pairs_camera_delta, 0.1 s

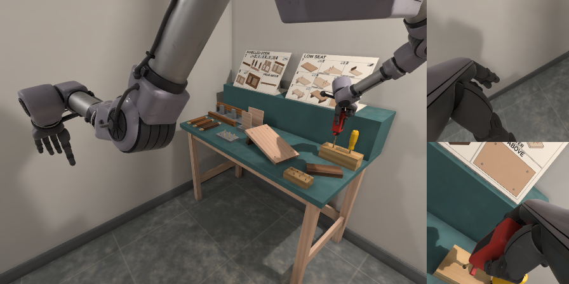R 638 -105 1090, 5 88 48, 79 -33 52, 36, tips 15 21 124, 23 72 125, 5 72 125, -12 42 57, -28 39 52. L -460 41 678, 4 88 47, 70 31 -65, 96, tips 15 12 123, 26 -105 124, 5 -106 125, -16 -106 122, -40 -102 103. Base. Camera 669, -4 -88 -47

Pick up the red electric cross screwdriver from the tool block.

R: position x=-1 y=-27 z=-15 rotation rx=+0.0 ry=+0.0 rz=+0.1 grip=-15 thumb thumb_x=+4 thumb_y=+34 thumb_z=-11 index index_x=-2 index_y=-18 index_z=-5 middle middle_x=+0 middle_y=-18 middle_z=-6 ring ring_x=+0 ring_y=+1 ring_z=-1 little little_x=+0 little_y=+1 little_z=-1 | L: position x=+0 y=+0 z=+0 | base forward=+0 left=+0 turn_left=+0.0
